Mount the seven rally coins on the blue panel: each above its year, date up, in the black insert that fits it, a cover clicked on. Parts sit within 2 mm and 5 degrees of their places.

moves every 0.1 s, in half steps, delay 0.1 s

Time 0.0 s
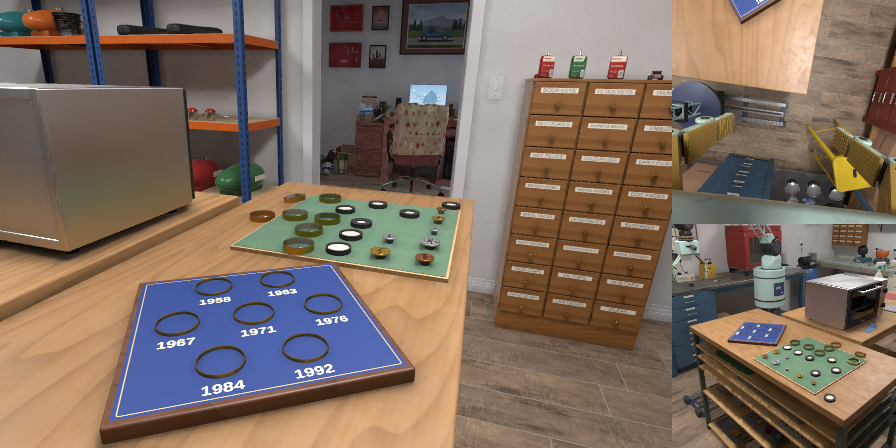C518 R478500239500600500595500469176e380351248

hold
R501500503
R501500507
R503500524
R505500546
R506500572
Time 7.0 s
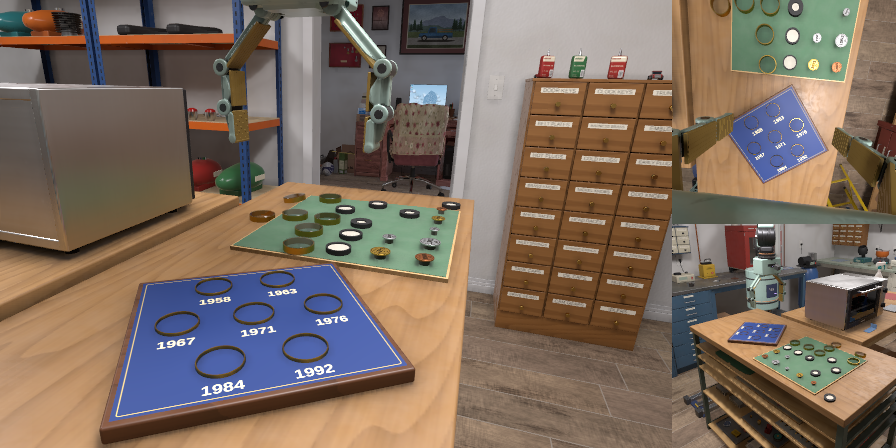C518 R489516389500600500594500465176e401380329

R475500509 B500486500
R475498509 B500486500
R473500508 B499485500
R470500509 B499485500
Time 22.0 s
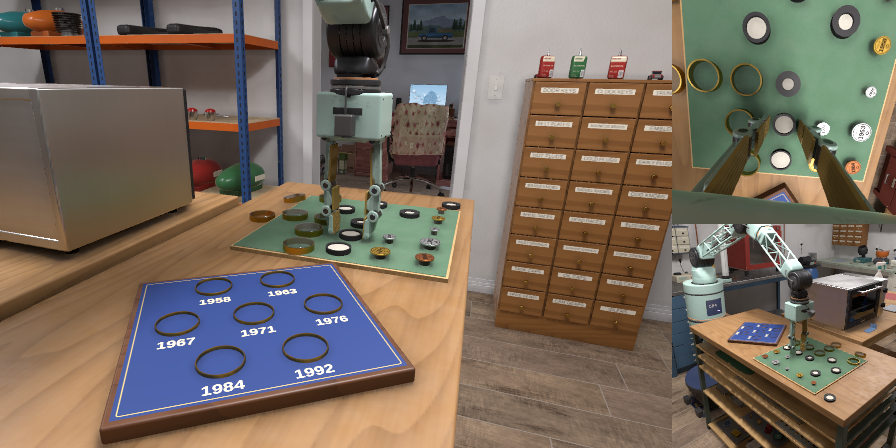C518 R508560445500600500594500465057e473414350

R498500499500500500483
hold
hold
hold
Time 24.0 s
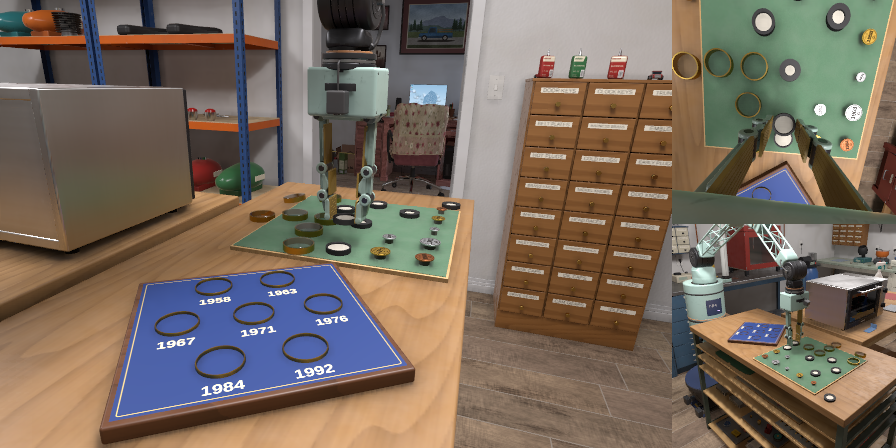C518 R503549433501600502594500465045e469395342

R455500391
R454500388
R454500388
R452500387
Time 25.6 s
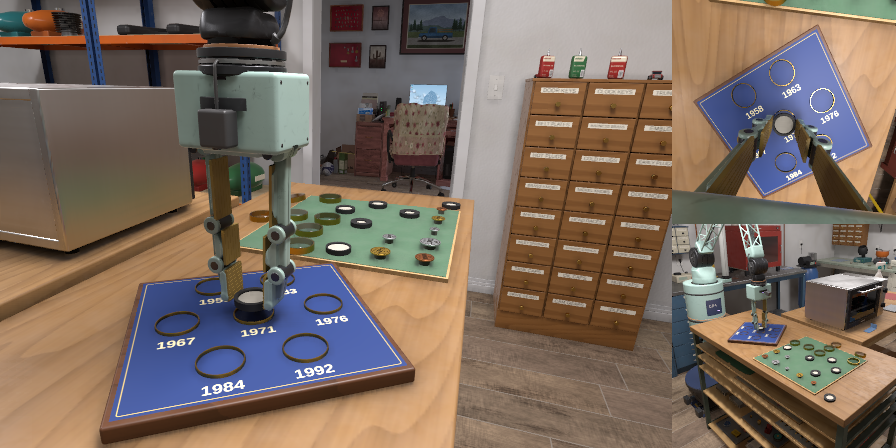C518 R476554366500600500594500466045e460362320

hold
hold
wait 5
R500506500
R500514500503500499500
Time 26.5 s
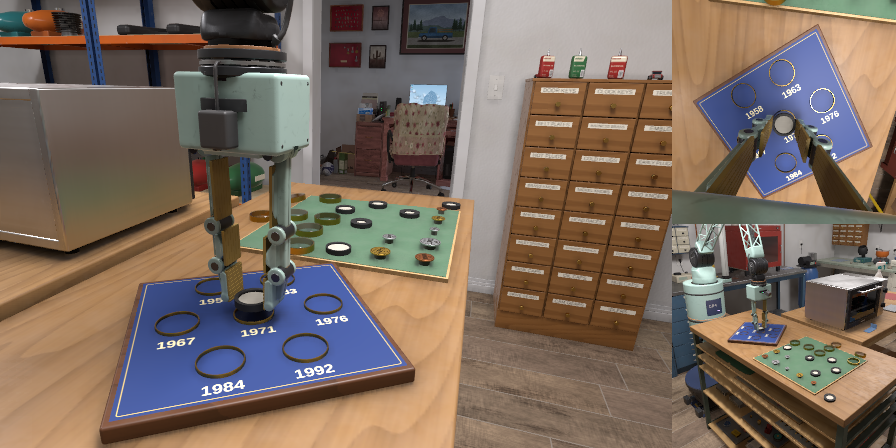C518 R476554366500600500594500466045e460362320

R500518500
R500516500
R500510500
R500508500
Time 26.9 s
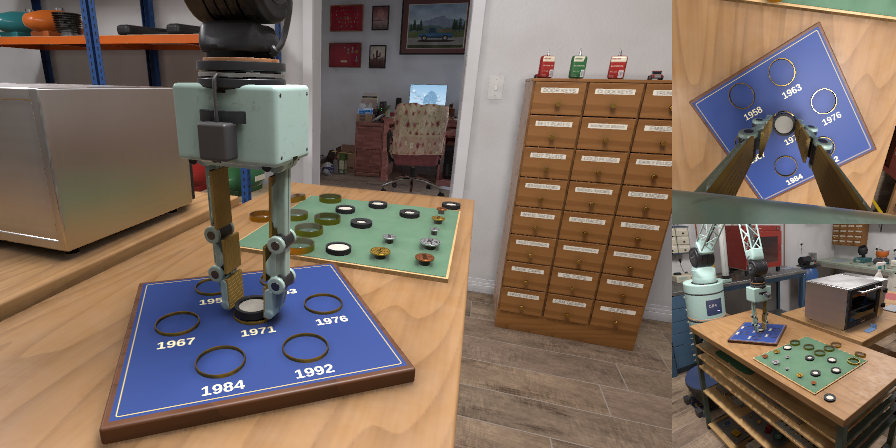C518 R476557366500600501594500466045e460364321

R500504500
hold
hold
R500502500500500500510
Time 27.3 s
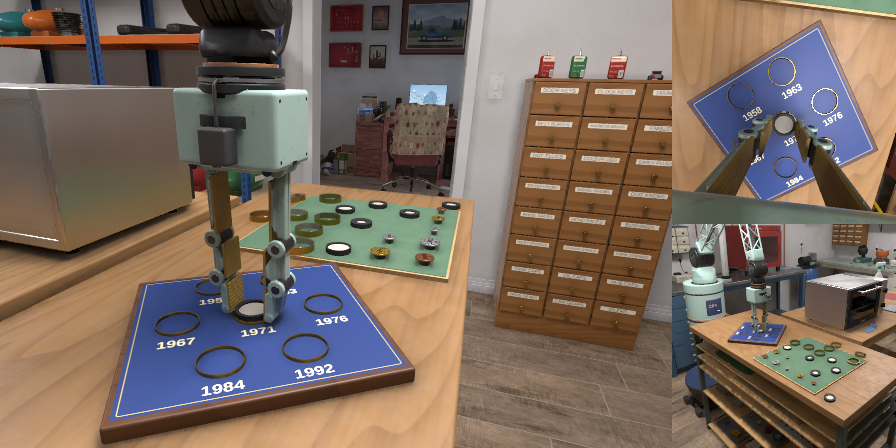C518 R476558366500600501594500466045e460364322

R500502500500500500508
hold
hold
hold
hold
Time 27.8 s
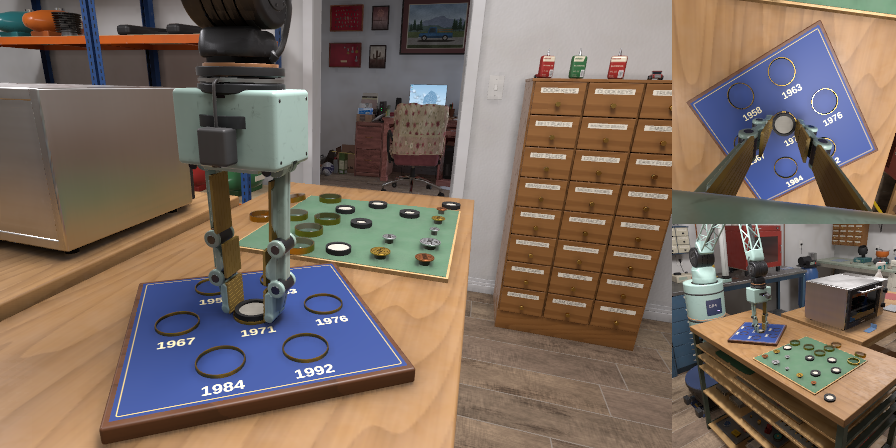C518 R476558366500600501594500466045e460364322

hold
hold
hold
hold
R500490500
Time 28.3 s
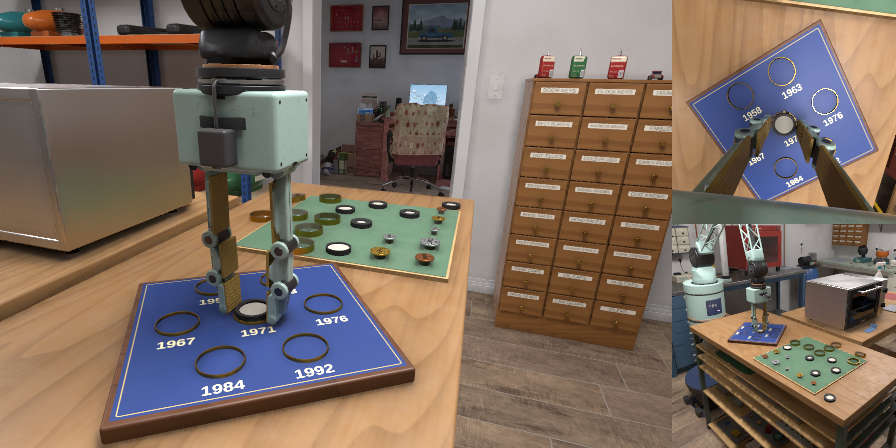C518 R476558366500600501594500466053e460364322

R502480501
R505468507499496502500
R511464517496490503504
R526466537492478502500
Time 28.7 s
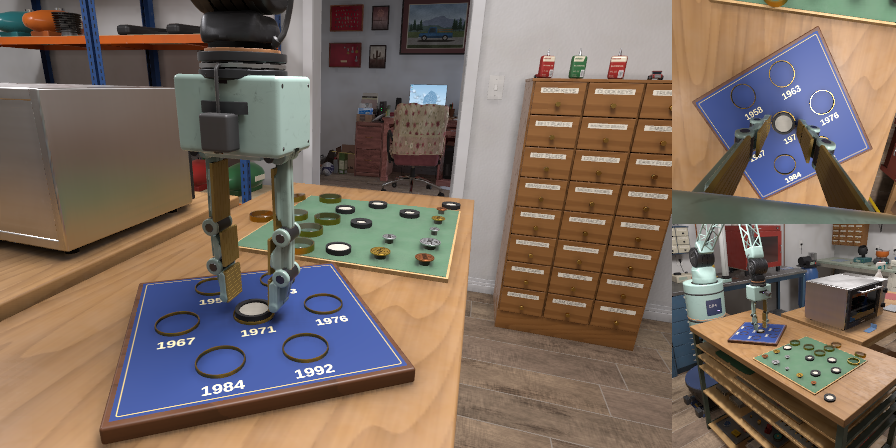C518 R476553367500600501595501468053e460362320

R540474556490466501500
R556488581486452501500
R565498597484444500500
R572504606482440499500
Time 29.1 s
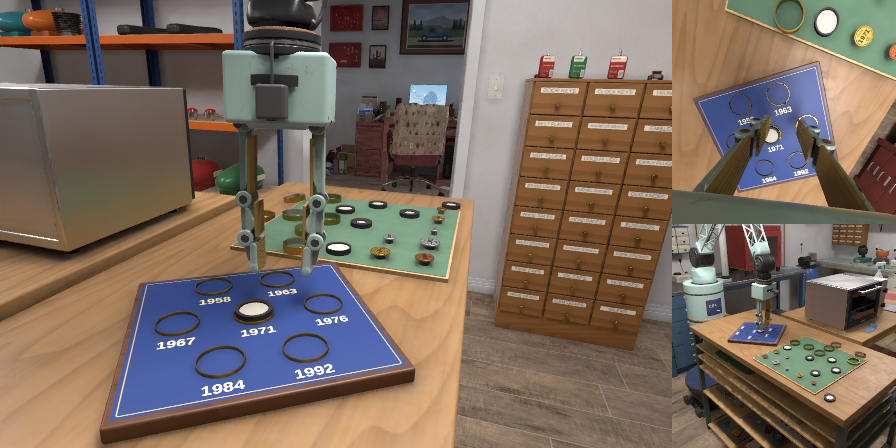C518 R487548383499600490600501500056e463369325

R574504607484438496500
R576502607484436491500
R573504608485436490500
R575504609486436488500
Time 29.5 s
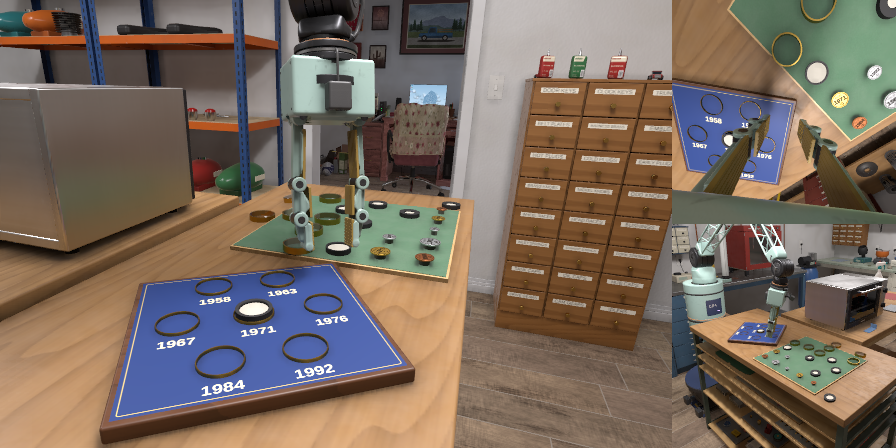C518 R502548405507597478590503543057e466388339

R577504610488436484500
R577502610492436482500
R577504610493436480500
R577504610493436480500
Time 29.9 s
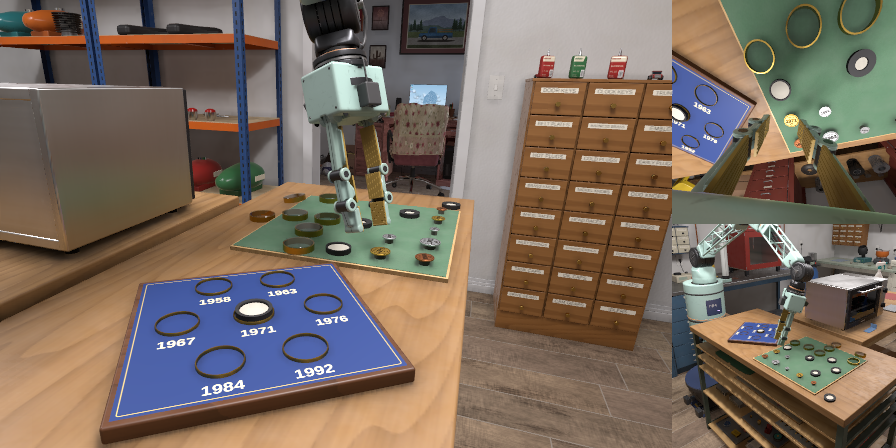C518 R518548427525594476563503577057e466409350

R577504610495434479500
R577504610499434477500
R577500610500434475500
R576502615503434474500
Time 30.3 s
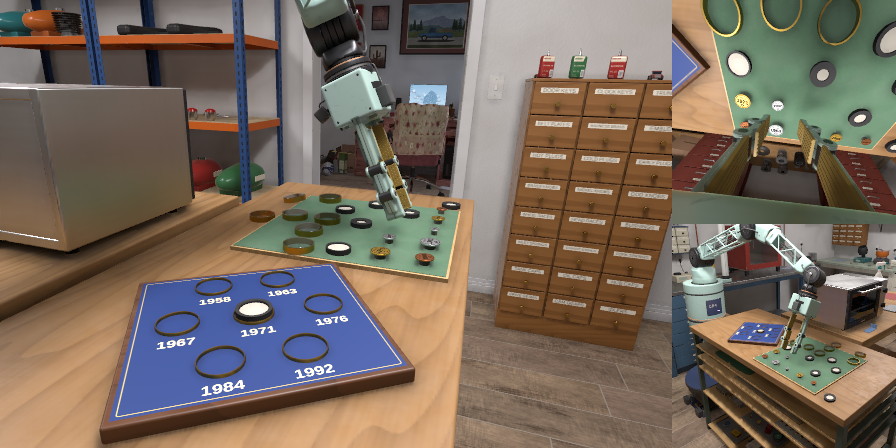C518 R531548446541590485529503596057e465422355

R576502615504434475500
R576500612506432476500
R575500614510432478500
R576502615512432477500
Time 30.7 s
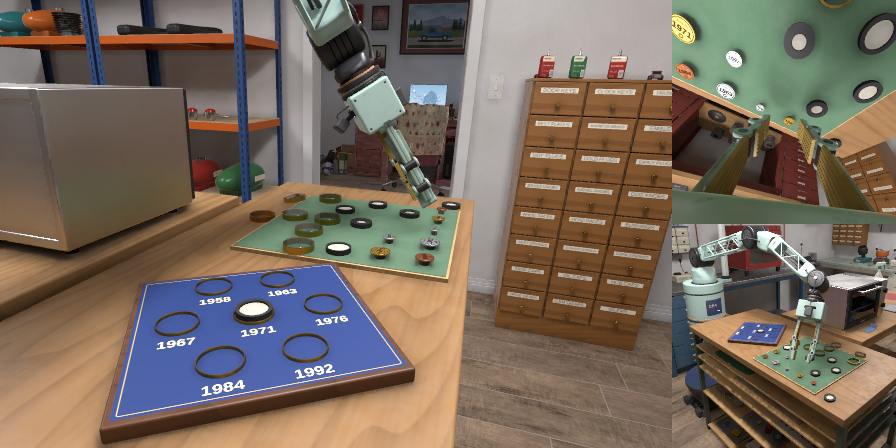C518 R548548471555583510479503598057e468435358

R577500613514434478500
R574506611517434482500
R571506607519436483500
R562508591517446486500
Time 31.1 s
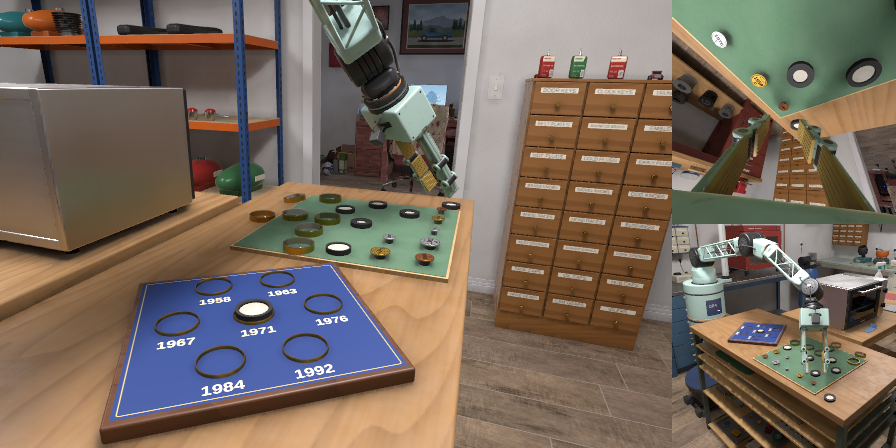C518 R563549493554575539440502580057e477445357

R548512574516456491500
R540512561516464491500
R536514547514470492500
R527518538510478494500
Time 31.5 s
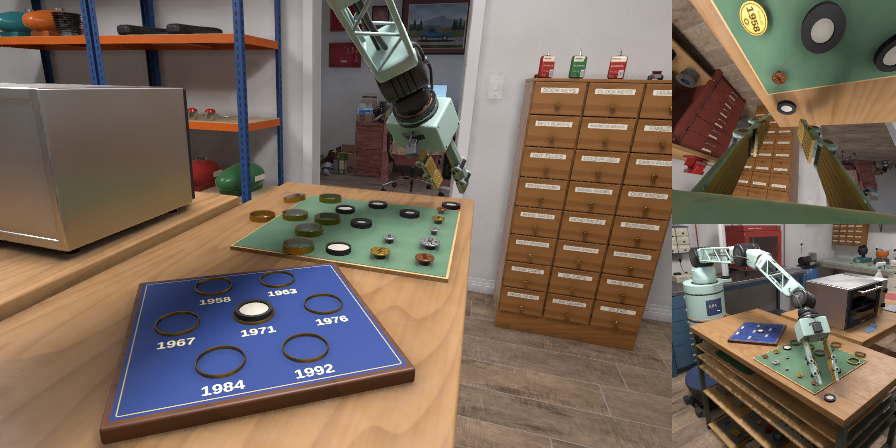C518 R571551505546570556422501562057e486458355

R515516522508486498500
R506512510
R503506504
hold
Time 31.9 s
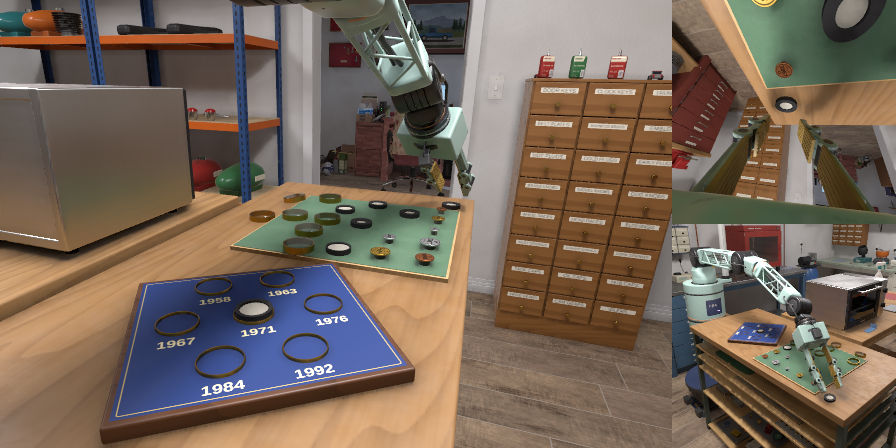C518 R573553508543568560418500558057e488464355

hold
hold
hold
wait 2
R502510501
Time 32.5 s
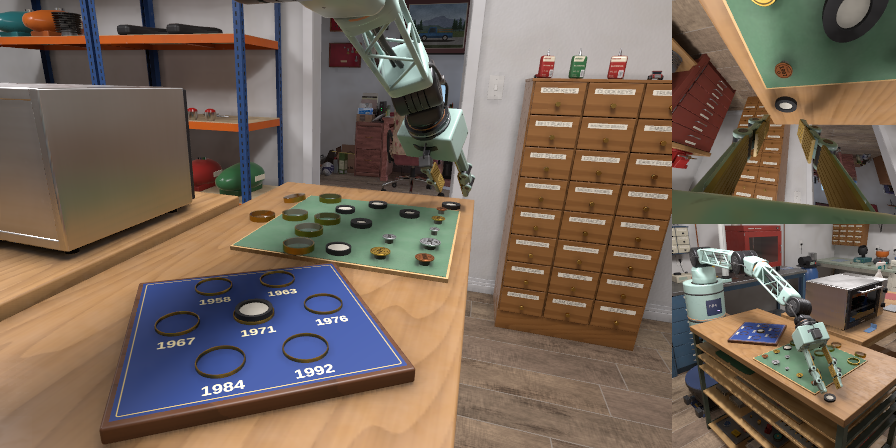C518 R573554508543567561418500558057e489463355

R502518501
R502530501
R502530501
R502528501
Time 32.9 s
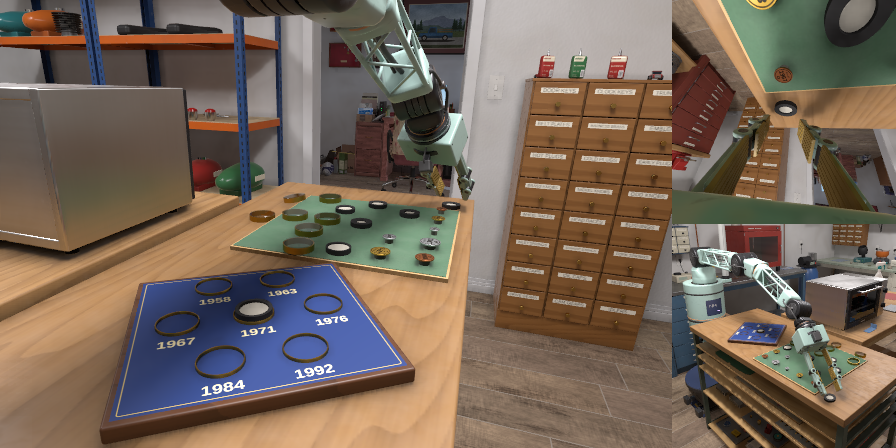C518 R573557508543567561418500558057e489467355

R502520501
R500508500
R500506500
hold
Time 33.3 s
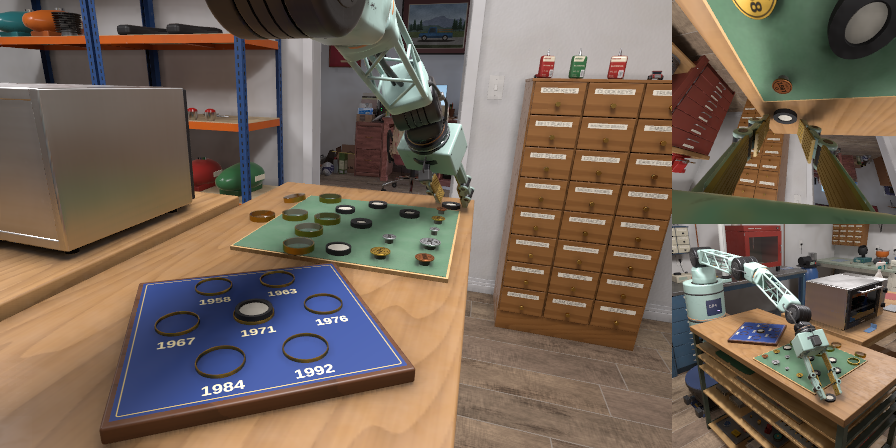C518 R573561508543567561418500558057e489471355

hold
R499500502500500500483
hold
R500500500
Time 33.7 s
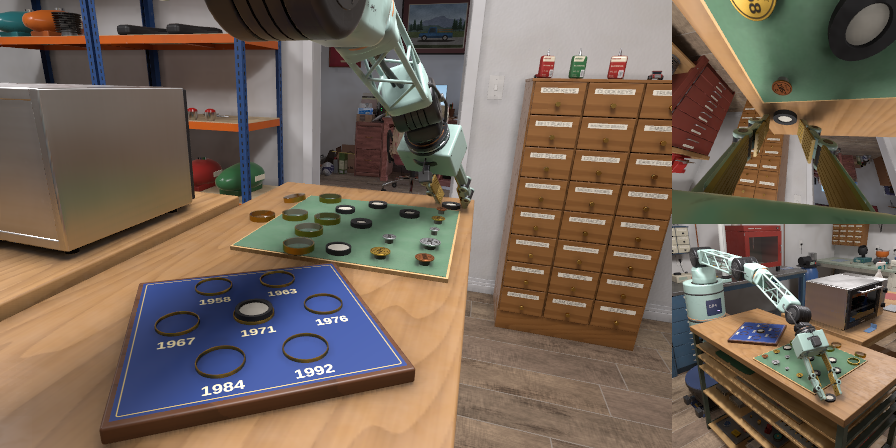C518 R573561509543567561418500558056e489472355

hold
hold
R500500500500500500493
R500500500500500500504
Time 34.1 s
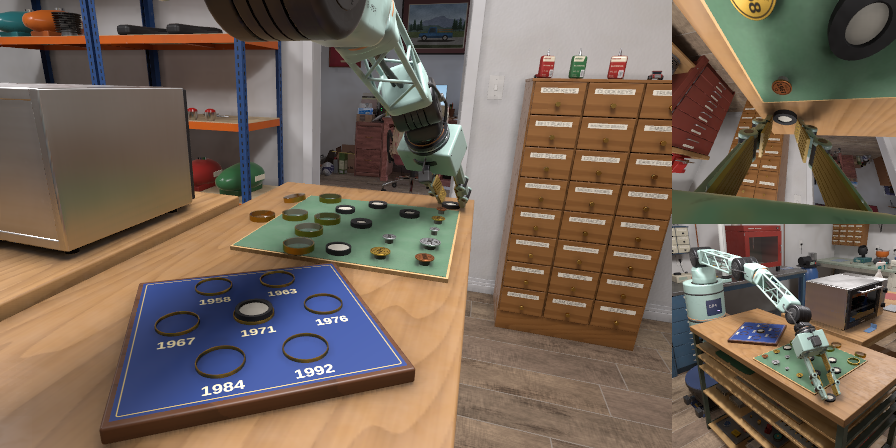C518 R573561509543567561418500558044e489472355

hold
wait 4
R500486500
R498472499
R494452490500502500500
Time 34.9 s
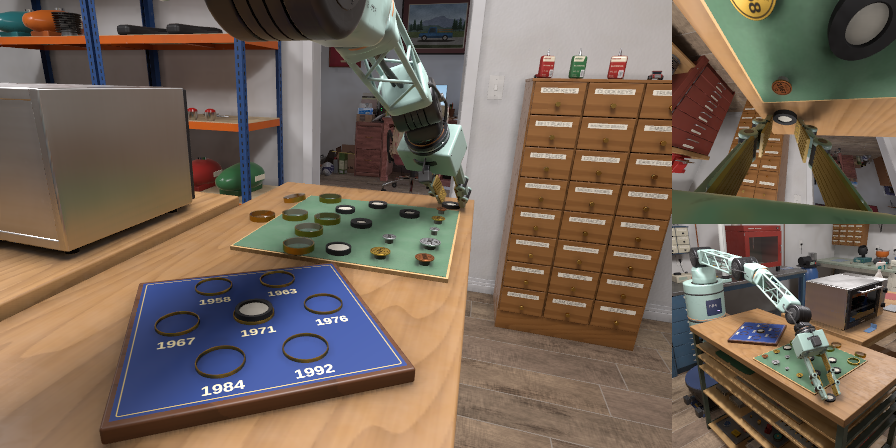C518 R573561509543567561418500558044e489471355

R490446481500506500500
R484452466497510501500
R478468454495516502500
R474480447496518503500
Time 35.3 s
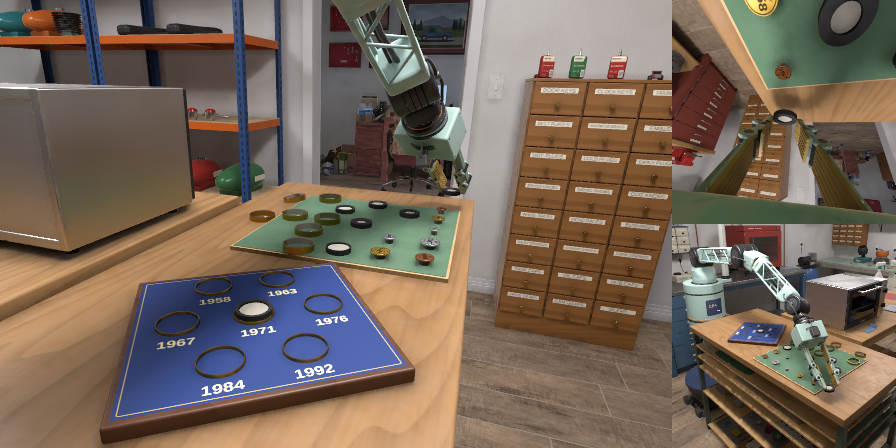C518 R572551505545565561420499560044e487453354

R472486443497520501500
R471496441496520500500
R471502441496520500500
R471500441496520500500
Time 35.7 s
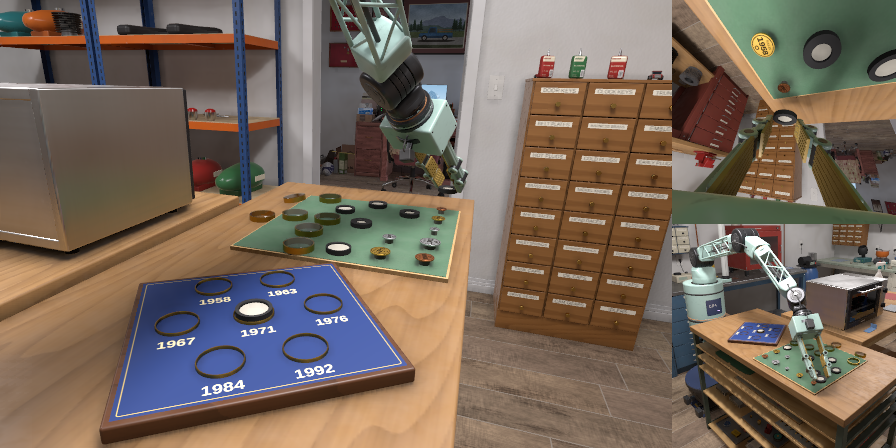C518 R565548493552566554428499570044e480432353

R467500427497526501500
R458500411496530503500
R449498397496534500500
R444500385493540501500
